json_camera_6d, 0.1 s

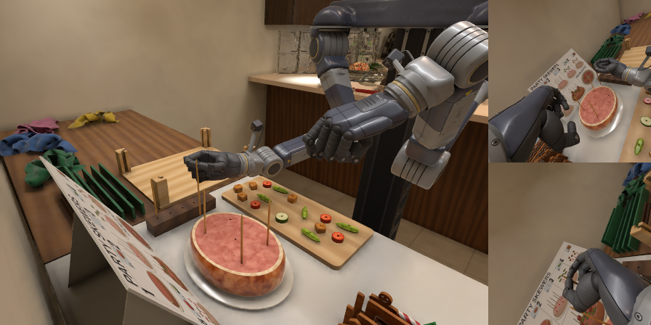R -110 11 618, -33 21 -92, -94 -15 30, 0, tips 18 38 106, 19 52 108, 6 45 63, -10 42 56, -22 42 51. L 146 1 484, -20 81 55, 97 10 21, 14, tips 17 -27 106, 17 -68 108, 6 -44 75, -10 -40 66, -21 -39 60. Base. Camera 489, 1 -90 -43
{"right": {"position": [-0.110, 0.011, 0.618], "rotation": [0.074, -0.965, -0.251, -0.941, -0.150, 0.303], "gripper": 0.000, "thumb": [0.018, 0.038, 0.106], "index": [0.019, 0.052, 0.108], "middle": [0.006, 0.045, 0.063], "ring": [-0.010, 0.042, 0.056], "little": [-0.022, 0.042, 0.051]}, "left": {"position": [0.146, 0.001, 0.484], "rotation": [-0.111, -0.575, 0.811, 0.973, 0.105, 0.207], "gripper": 0.014, "thumb": [0.017, -0.027, 0.106], "index": [0.017, -0.068, 0.108], "middle": [0.006, -0.044, 0.075], "ring": [-0.010, -0.040, 0.066], "little": [-0.021, -0.039, 0.060]}, "base": [0.000, 0.000, 0.000]}

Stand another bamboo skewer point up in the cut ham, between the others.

{"right": {"position": [-0.066, 0.024, 0.588], "rotation": [0.049, -0.965, -0.258, -0.971, -0.106, 0.213], "gripper": 0.000, "thumb": [0.018, 0.042, 0.103], "index": [0.020, 0.048, 0.105], "middle": [0.006, 0.045, 0.063], "ring": [-0.010, 0.042, 0.056], "little": [-0.022, 0.042, 0.051]}, "left": {"position": [0.146, 0.001, 0.484], "rotation": [-0.111, -0.574, 0.811, 0.973, 0.105, 0.207], "gripper": 0.014, "thumb": [0.017, -0.026, 0.106], "index": [0.017, -0.067, 0.108], "middle": [0.006, -0.044, 0.075], "ring": [-0.010, -0.040, 0.065], "little": [-0.021, -0.039, 0.060]}, "base": [0.000, 0.000, 0.000]}
